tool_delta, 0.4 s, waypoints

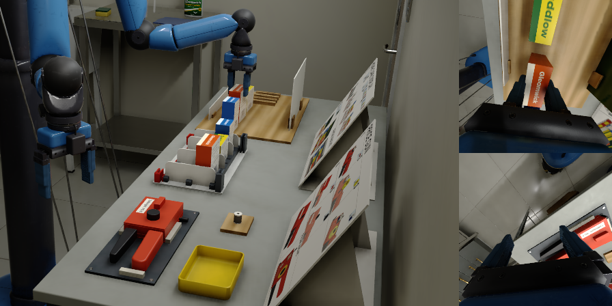R -295 557 1157, 0 100 -1, 65 0 76, 94. L 63 579 1948, 0 100 0, 96 0 -28, 39. Base. Camera 683, 2 38 93, 100 -6 0

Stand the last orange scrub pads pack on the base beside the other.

R500500500 L483486402469507500498 B500500500
